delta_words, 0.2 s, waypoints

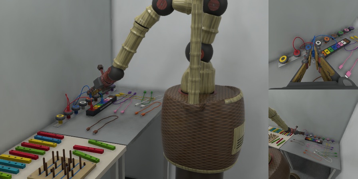R -244 580 1952, -54 55 63, 76 0 65, 11. Base. Camera 734, 0 28 96, 100 0 0

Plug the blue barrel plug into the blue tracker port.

R left 20 down 10 away 20 tipaway 7 ccw 5 tipleft 6 close 11
